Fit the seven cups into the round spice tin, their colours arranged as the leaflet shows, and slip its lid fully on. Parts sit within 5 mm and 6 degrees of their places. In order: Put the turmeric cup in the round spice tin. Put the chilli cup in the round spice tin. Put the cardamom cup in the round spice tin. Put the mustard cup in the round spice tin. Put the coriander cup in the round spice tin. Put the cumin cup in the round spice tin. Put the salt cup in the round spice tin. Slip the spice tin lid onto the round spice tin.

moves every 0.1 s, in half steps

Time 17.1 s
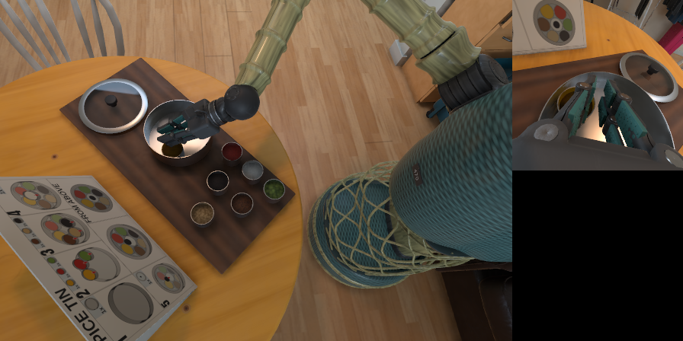C566 R460676348418555486484500599014e563610456

hold
hold
hold
R502472500
R506448499500500500503
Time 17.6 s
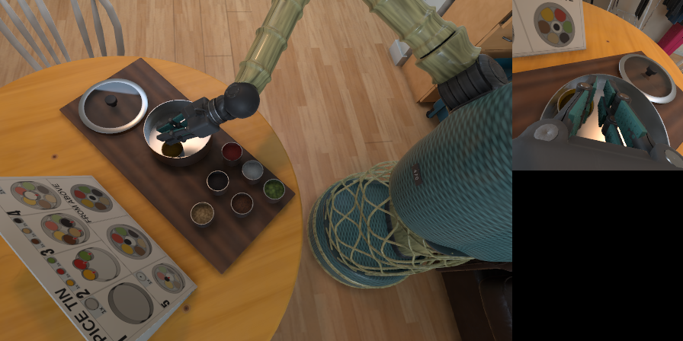C566 R460672348418555486484500599014e563609457

R526444495500500500503
R548462493500500500504
R570482493
R586500493500500500503e518500522
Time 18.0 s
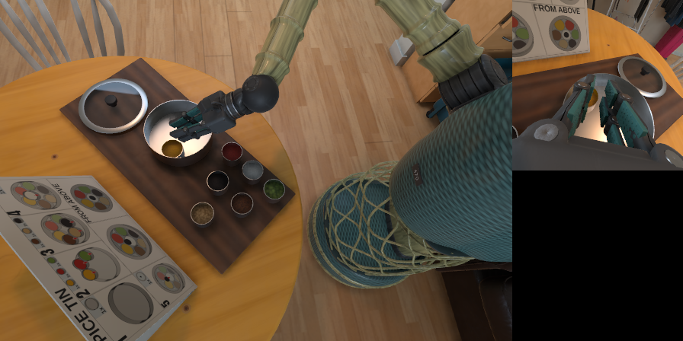C566 R472665347418555486484500599021e568604460

R593508490e516502518
R593508488502502498503e511500513
R587506489e511496513
R579506490
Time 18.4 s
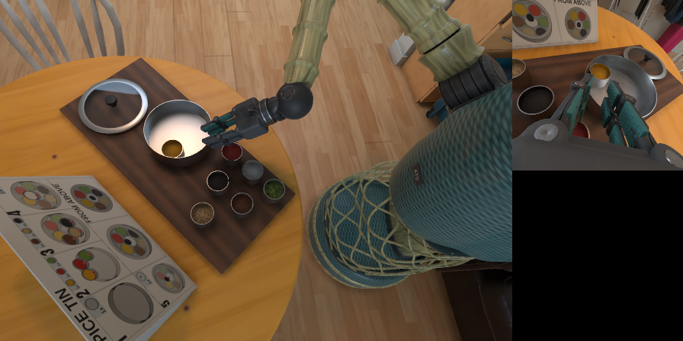C566 R492667345418555487484500599025e571604463

R560506494
R538504496
R518502496
hold
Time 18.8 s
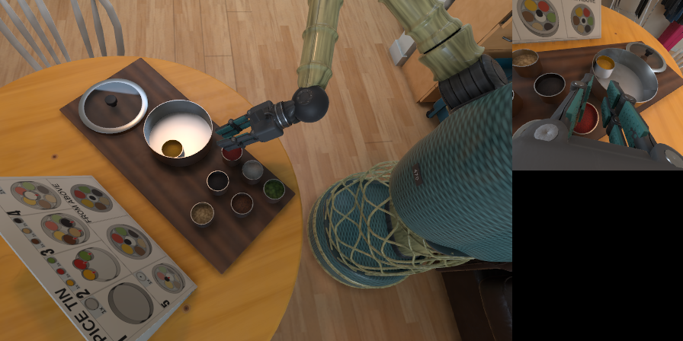C566 R499667344418556487484500599025e572603464

hold
hold
R508512515500500500492
R513524527500500500491
R511528525
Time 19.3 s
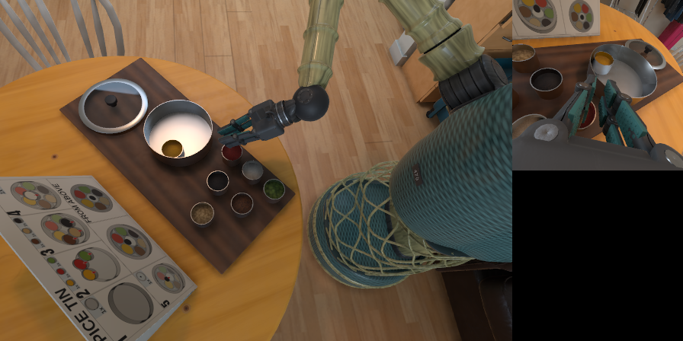C566 R500670347418556487484500599016e574605467

R505528512
R502528504
R500524500
R500514500
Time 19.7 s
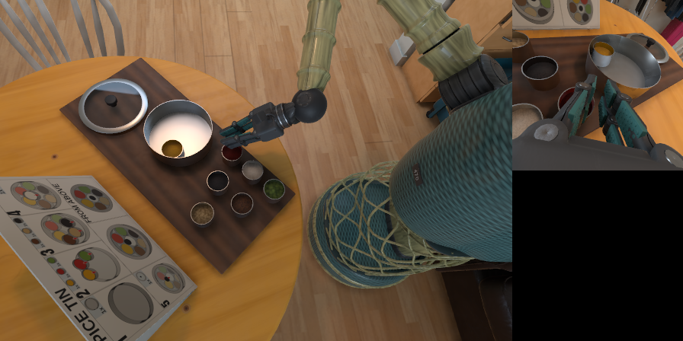C566 R501676349418556487484500599016e573609468

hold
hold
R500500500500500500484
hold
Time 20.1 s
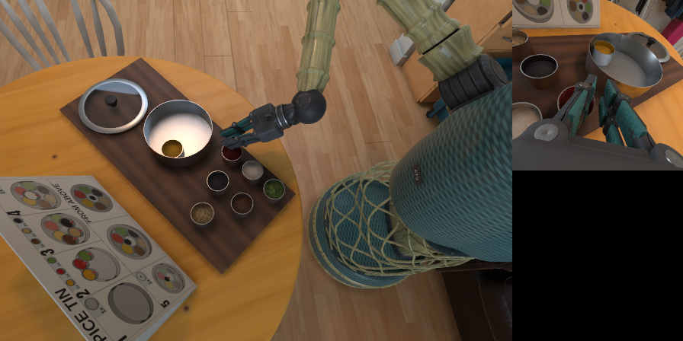C566 R501677349418556487484500599015e573609468

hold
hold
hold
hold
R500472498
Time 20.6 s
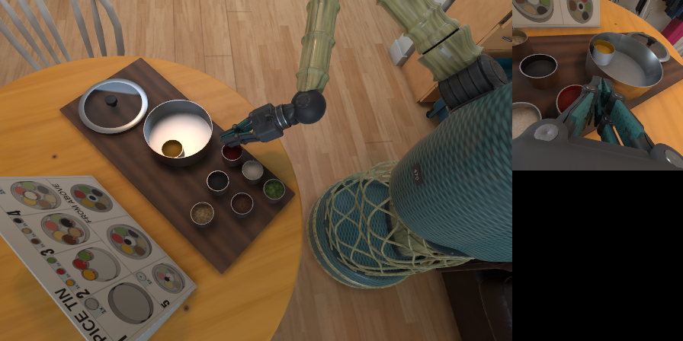C566 R501677349418556487484500599002e573609468

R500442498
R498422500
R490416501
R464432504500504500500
